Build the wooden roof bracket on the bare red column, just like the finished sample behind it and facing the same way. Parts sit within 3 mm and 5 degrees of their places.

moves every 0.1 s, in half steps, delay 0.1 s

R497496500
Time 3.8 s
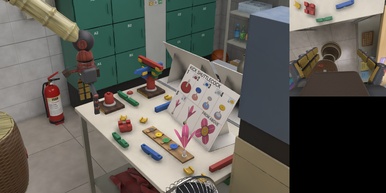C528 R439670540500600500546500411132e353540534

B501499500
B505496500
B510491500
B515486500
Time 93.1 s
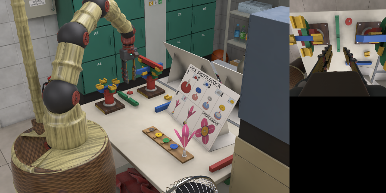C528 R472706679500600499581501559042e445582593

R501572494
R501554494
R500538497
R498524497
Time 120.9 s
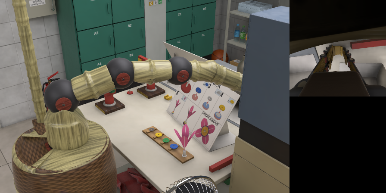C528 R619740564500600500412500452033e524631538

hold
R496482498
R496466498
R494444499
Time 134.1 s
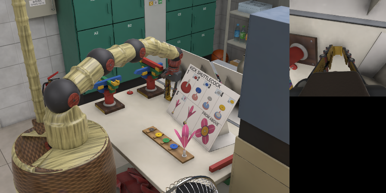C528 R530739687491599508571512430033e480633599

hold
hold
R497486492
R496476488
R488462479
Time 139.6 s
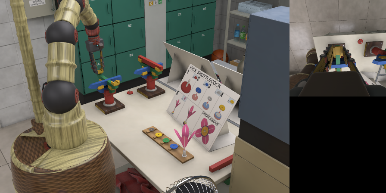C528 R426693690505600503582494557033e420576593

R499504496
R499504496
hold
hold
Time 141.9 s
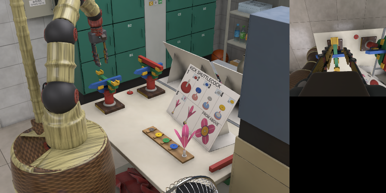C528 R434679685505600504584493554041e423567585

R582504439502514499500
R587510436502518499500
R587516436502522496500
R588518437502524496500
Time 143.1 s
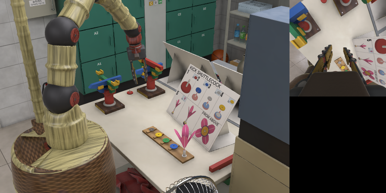C528 R490690645511599508599488508041e445558564

R581518428504526499500
R578520424503526498500
R577520426505526496500
R575518424506526498500
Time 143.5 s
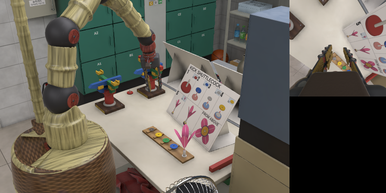C528 R508695630513599509599488488041e453558558

R573518421506524498500
R573518421506524498500
R570520418504526499500
R568522415504526499500
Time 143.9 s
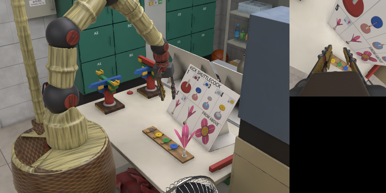C528 R524700613516598512594488469041e461559551

R565520414506526498500
R565518414506526498500
R564518413506524498500
R561520412506524498500
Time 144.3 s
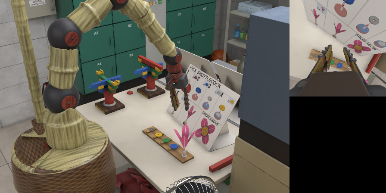C528 R539705595518598513586491450041e469561544

R560520411506526498500
R561518409506526498500
R561518409507524499500
R560520411507524499500
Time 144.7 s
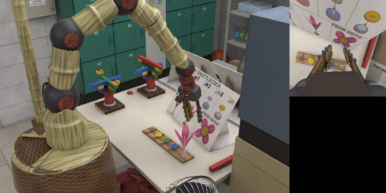C528 R553710576521597514575493435041e477564536

R560522411506524501500
R559522409504522499500
R558524412504518499500
R555524417504514499500
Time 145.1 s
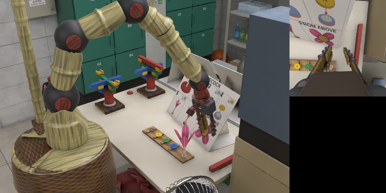C528 R567716556523596516563498422041e485569527

R548526425502510499500
R539532437502508499500
R530532454
R520526467499504498500
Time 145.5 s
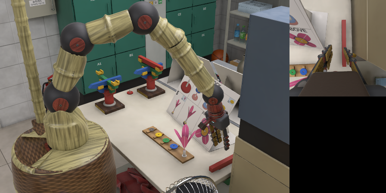C528 R577721541523596516557500418041e494576518

R511520481
R504514492
R498508497
R497502500
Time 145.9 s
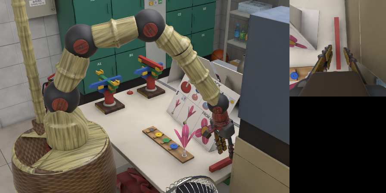C528 R581728535524596516555500416041e498581516

hold
hold
R498496501
hold
hold
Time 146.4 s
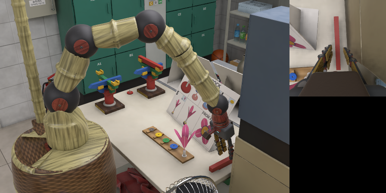C528 R581729535524596516555500416041e498581516

hold
hold
R497496502
R495496504
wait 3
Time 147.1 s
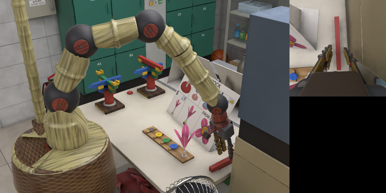C528 R581729535524596516555500416041e498581517

R500510500
R501524502
R500534503
R498532501502498499486
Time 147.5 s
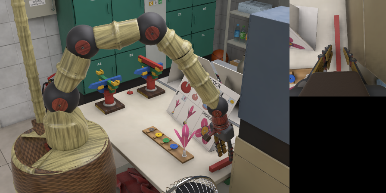C528 R581733535524596516555500416041e499583517

R497524500
R496518498
hold
hold
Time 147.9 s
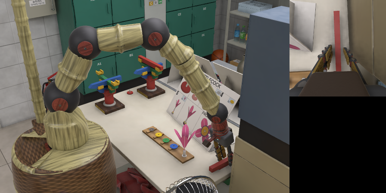C528 R581739535524596517556500417041e501588517

R498496501
R497498500500500500477
hold
hold
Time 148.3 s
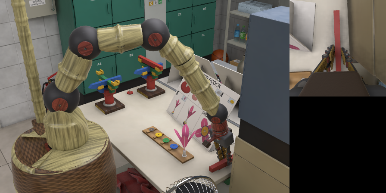C528 R582739535524596517555500417021e501589517

R497496502
hold
hold
hold
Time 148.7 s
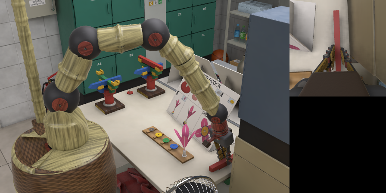C528 R582739535524596517555500417019e501589517

hold
R497482500
R497466500
R497448500
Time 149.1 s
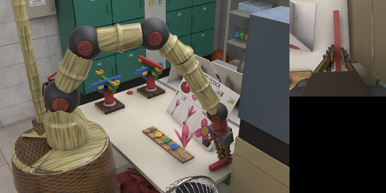C528 R582737535524596517555500417019e501588517

R494434499
R496414498
R492400496
R491394495
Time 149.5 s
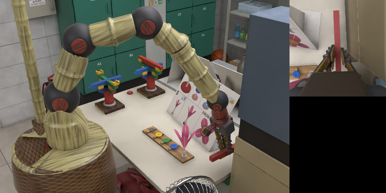C528 R581722535525595517555500417019e495578516

R487396493
R478404492
R468416492
R459432499
